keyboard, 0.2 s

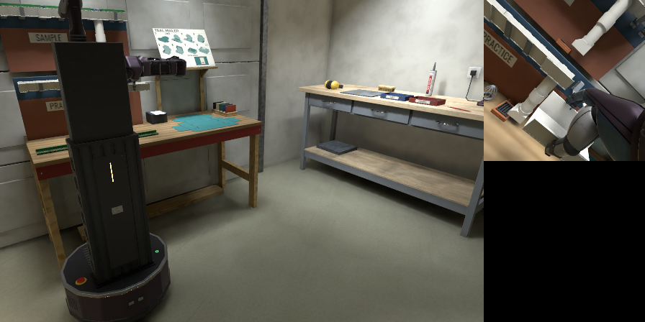R -666 256 1944, -18 96 23, -58 -29 76, 69, tips 13 3 105, 20 86 105, 5 83 105, -9 34 48, -18 34 43. Base. Camera 1301, 0 36 93, 100 -1 0

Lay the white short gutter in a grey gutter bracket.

> a19 r35 w25 x15
